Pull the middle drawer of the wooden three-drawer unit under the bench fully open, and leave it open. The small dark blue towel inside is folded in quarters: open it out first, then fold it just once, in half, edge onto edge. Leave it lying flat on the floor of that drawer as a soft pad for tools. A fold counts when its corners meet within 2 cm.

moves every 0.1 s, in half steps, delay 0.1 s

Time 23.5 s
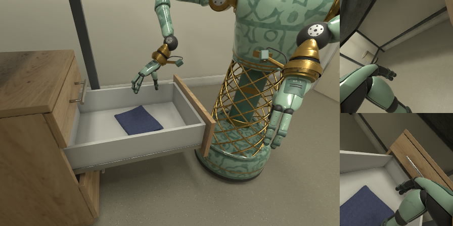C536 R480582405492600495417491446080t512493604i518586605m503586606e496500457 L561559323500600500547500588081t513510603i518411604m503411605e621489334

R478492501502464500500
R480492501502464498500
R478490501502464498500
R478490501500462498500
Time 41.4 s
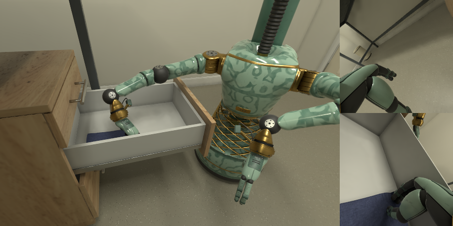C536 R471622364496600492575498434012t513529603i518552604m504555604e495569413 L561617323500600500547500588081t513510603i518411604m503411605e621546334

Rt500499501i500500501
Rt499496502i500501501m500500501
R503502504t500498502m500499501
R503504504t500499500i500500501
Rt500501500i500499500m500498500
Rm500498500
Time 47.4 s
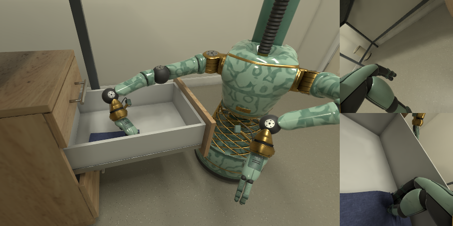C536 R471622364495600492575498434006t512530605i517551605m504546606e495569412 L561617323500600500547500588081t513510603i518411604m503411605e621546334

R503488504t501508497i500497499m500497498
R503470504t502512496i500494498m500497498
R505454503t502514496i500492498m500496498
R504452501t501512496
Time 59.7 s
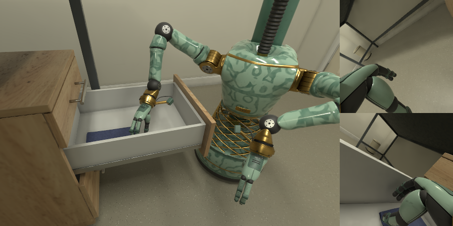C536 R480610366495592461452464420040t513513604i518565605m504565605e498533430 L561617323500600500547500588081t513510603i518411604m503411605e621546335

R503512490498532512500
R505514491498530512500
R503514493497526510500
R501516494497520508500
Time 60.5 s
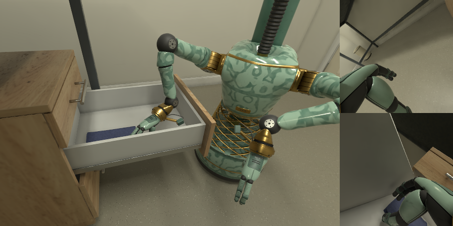C536 R479618363468588465433453442040t513513604i518565605m504565605e501539408 L561617323500600500547500588081t513510603i518411604m503411605e621546335

R500498500
hold
R499498504498502500500
R496498515499510504500
R493500523499516508500
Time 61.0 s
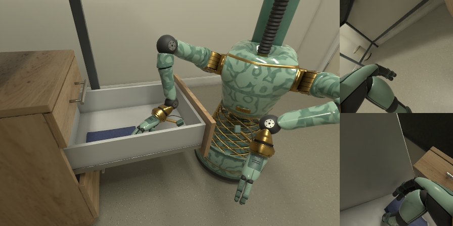C536 R479618363468588465433453443040t513513604i518565605m504565605e501540408 L561617323500600500547500588081t513510603i518411604m503411605e621546335

R492498525499518510500
R492498525499518510500
R493498523499516508500
R495500519499512506500
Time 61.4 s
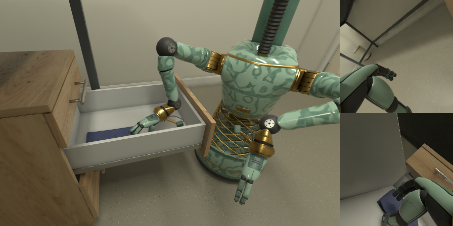C536 R477618369458585470429448453040t513513604i518565605m504565605e501542407 L561617323500600500547500588081t513510603i518411604m503411605e621546335

hold
hold
R500498500
hold
R500496500500498500500t500505500i500495500m500495500
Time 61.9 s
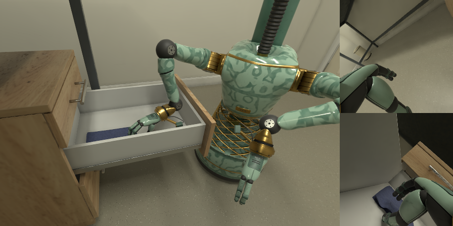C536 R476618371454584472428446457040t513513604i518565605m504565605e501543406 L561617323500600500547500588081t513510603i518411604m503411605e621546335

R500486500503488495500i500497500m500499500
R500478502509476491500t500501500i500499500m500499500
R498476502510470488500t500502500i500498500m500499500
R498480500512468488500t500506499i500495499m500497499
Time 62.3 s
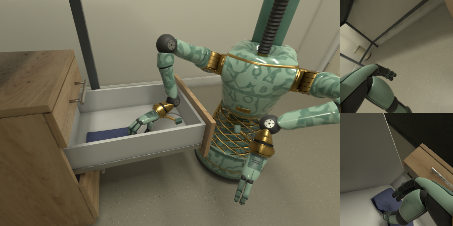C536 R476616371460587470431450448034t513517605i518562605m504563605e501538410 L561617323500600500547500588081t513510603i518411604m503411605e621546335

R496488503513468492500t500501500i500499500m500499500
R496494503513466494500i501500500m500499500
R496498503515466494500t500498500i500501500
R496500503515466494500m500499500
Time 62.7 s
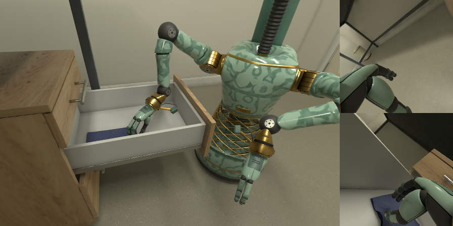C536 R475613371474592471444461427030t513519604i518560605m504562605e502531419 L561617323500600500547500588081t513510603i518411604m503411605e621546335

R496500501513466492500
R496498501515468492500
R498498502515466492500
R500500502515466494500
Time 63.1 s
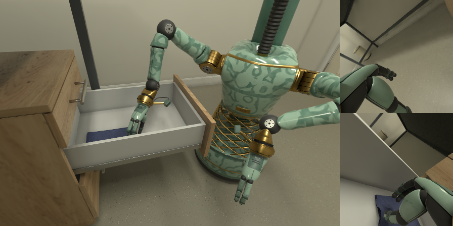C536 R474613372486596476463473411030t513518604i518560605m504561605e500531428 L561617323500600500547500588081t513510603i518411604m503411605e621546335

R496502501514468496500e468606602
R494500501514470496500
R497502505513468494500
R499504506514468496500
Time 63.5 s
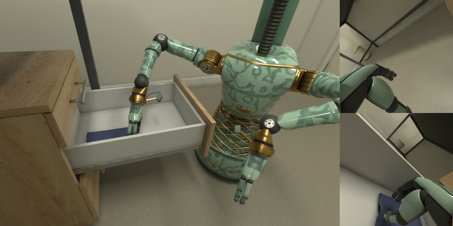C536 R473613372495599484485484402030t513518604i518560605m504561605e494549447 L561617323500600500547500588081t513510603i518411604m503411605e621546335

R503506504512466498500
R504510499508464501500
R504512497506466501500
R504510499504470501500
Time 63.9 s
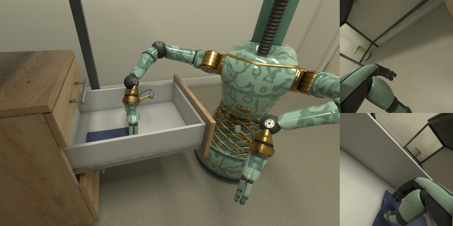C536 R473615373500600493510493401030t513518604i518560605m504561605e492554443 L561617323500600500547500588081t513510603i518411604m503411605e621546335

R504508499504478501500
R502506500504484501500
hold
R502498502500498500500
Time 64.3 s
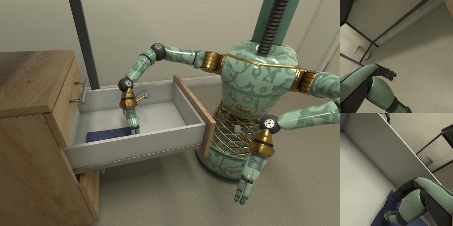C536 R473618373501600497528497404030t513518604i518560605m504561605e492555437 L561617323500600500547500588081t513510603i518411604m503411605e621546335

hold
R502498500
R502500500
R502508500
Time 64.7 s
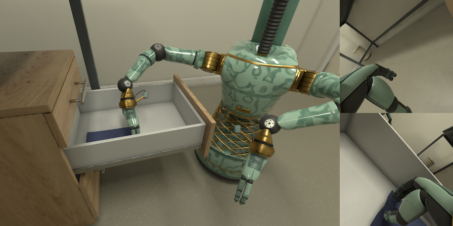C536 R473618373501600497529497404030t513518604i518560605m504561605e492555437 L561617323500600500547500588081t513510603i518411604m503411605e621546335

R500516500502500502500
R500518502
R502512500
R502506500
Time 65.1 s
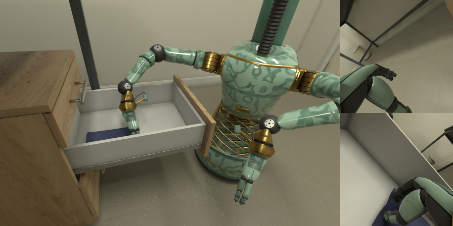C536 R473621372500600498529498404030t513518604i518560605m504561605e491555436 L561617323500600500547500588081t513510603i518411604m503411605e621546335

hold
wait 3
R500500502
hold
R500500500
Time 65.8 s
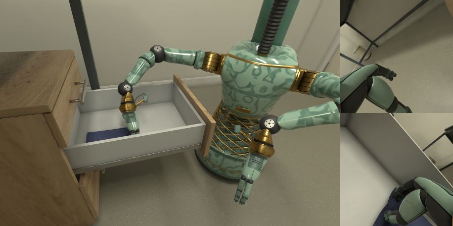C536 R473622372500600498529498404030t513518604i518560605m504561605e491556435 L561617323500600500547500588081t513510603i518411604m503411605e621546335

Rt500500501
R502500502500498500500
R502500502t499500501
R502500500500500500500
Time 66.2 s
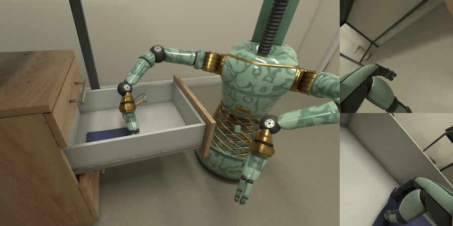C536 R473622372500600498530498405030t513519605i518560605m504561605e491556435 L561617323500600500547500588081t513510603i518411604m503411605e621546335

Rt499506500i500496500m500496500
hold
Rt500507499i500496500m500495500
Rt500506499i500496500m500495500
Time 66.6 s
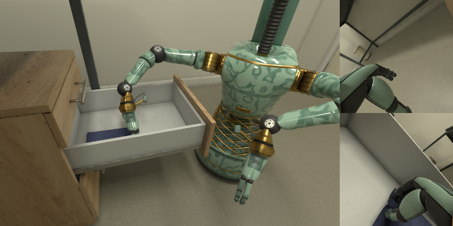C536 R473622372500600498530498405023t512522605i518557605m504558605e491556435 L561617323500600500547500588081t513510603i518411604m503411605e621546335

Rt500506499i500496500m500495500
R502500502i500496500m500495500
Rt500504500i500496500m500495500
Rt500503500i500496500m500495500
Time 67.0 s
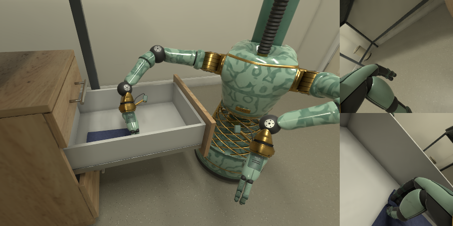C536 R472622372500600498530498405013t512527604i518553605m504552605e491556435 L561617323500600500547500588081t513510603i518411604m503411605e621546335

Rt500504500i500496500m500495500
Rt500504500i500495500m500495500
Rt500505500i500495500m500495500
Rt500506500i500495500m500494500
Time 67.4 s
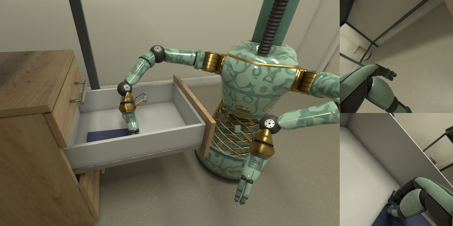C536 R473622372500600498530498405006t512529605i518548606m504547606e491556435 L561617323500600500547500588081t513510603i518411604m503411605e621546335

Rt501502499i500494499m500494499
Ri500493499m500493499
Ri500494499m500493499
Ri500494498m500498499
